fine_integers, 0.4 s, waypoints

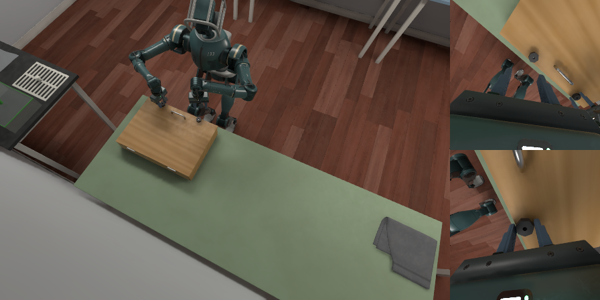R 468 -148 915, 0 0 -100, 99 -13 1, 37. L 450 153 1044, -2 -1 -100, 47 -88 0, 53. Base. Camera 1111 656 2235, -36 -19 -91, -44 90 -1
46794,-14751,91489,23519,20740,20,3744,45011,15344,104359,30456,7616,-253,5308,0,0,0

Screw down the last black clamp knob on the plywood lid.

46845,-14726,91469,23648,20597,18,3161,45035,15353,104293,30444,7668,-253,5308,-1,2,1
